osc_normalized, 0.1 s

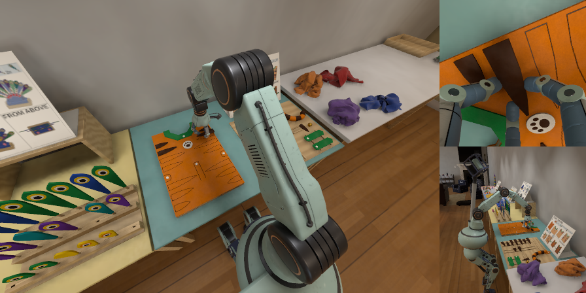R 550 8 60, 0 0 -100, -60 80 0, 31, tips 0 -23 147, 21 12 147, -20 11 146. Base. Head -28 55. Camera 39 176 692, 50 -27 -82, -47 -88 0

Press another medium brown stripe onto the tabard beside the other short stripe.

[0.000, 0.000, 0.000, 0.000, 0.000, 0.000, 0.78, 0.000, 0.000, 0.000, 0.000, 0.000, 0.000, 0.000, 0.000, 0.000, 0.000, 0.000, 0.000, 0.000, 0.000]
